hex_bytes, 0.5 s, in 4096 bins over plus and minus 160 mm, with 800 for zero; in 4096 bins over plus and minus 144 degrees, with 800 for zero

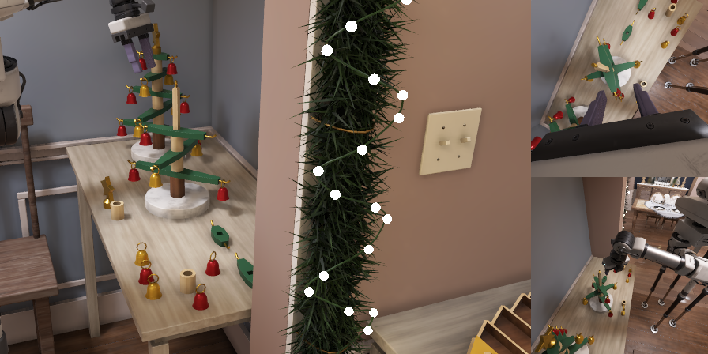R -285 408 1557, 31 94 -13, -42 1 -91, 48. Base. Camera 800, 2 41 91, 100 -4 0

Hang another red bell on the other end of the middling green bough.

C78B6EAD77F57E18227D9800800800
